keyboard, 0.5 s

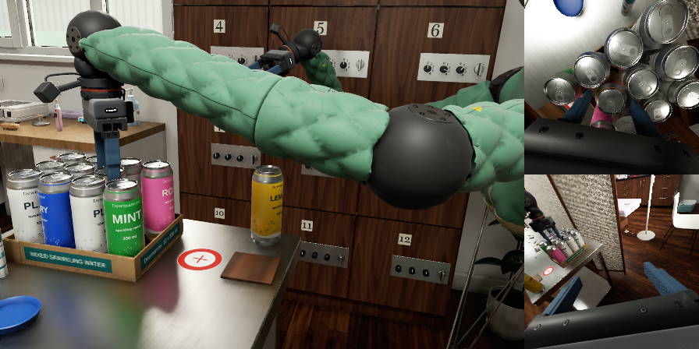R -30 86 1200, -79 44 -42, -48 -2 88, 110. L -257 208 675, 0 100 0, -53 0 85, 67. Camera 361, 1 30 95, 100 -3 0

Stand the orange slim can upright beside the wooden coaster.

L> d1 f24 s1
